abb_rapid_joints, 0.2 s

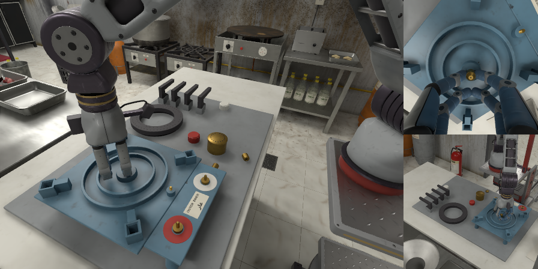R joints -32 41 83 0 56 -109, 834 338 90, 0 1 -100, -77 64 0, 12, tips 18 -13 146, 18 14 147, -18 8 144, -18 -6 144. Torso joints 400. Base. Camera 553 557 417, 31 -74 -59, -91 -41 4
MoveAbsJ [-31.5,40.7,82.8,0.4,56.1,-108.7], vmax, fine, tool0;
g_MoveTo 11.7;
Set_thumb [18.4,-13.4,146.3];
Set_index [18.4,14.3,146.5];
Set_middle [-18.4,7.9,143.8];
Set_ring [-18.4,-5.5,143.5];
Set_torso [399.9];
Set_base [0.0,0.0,0.0];

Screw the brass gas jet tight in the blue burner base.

MoveAbsJ [-30.6,40.6,82.9,0.7,56.0,-80.3], vmax, fine, tool0;
g_MoveTo 0.0;
Set_thumb [18.4,-3.7,142.5];
Set_index [18.4,-1.7,140.5];
Set_middle [-18.4,0.9,140.8];
Set_ring [-18.4,1.5,140.5];
Set_base [0.1,0.0,0.0];
